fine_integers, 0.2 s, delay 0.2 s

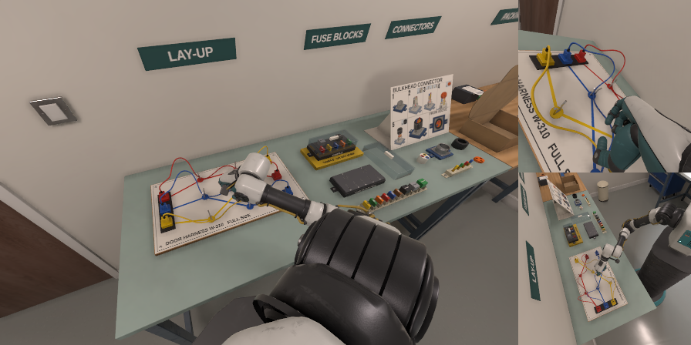R 415 -381 71, 0 3 -100, 100 -8 0, 12, tips 18 28 106, 17 66 107, 6 43 74, -10 40 66, -22 39 59. Base. Head -52 45. Camera 41 -69 680, 43 -55 -72, -79 -62 0
41471,-38135,7086,-22901,-21176,-416,1215,1757,2755,10599,1750,6614,10728,612,4325,7439,-990,3999,6639,-2155,3866,5934,0,0,0,-9079,7933

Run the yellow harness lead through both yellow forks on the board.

41470,-38185,6567,-22902,-21199,-403,1259,1782,2754,10614,1746,6648,10737,610,4336,7480,-990,3998,6563,-2094,3875,5848,-3,-7,2,-9051,7932
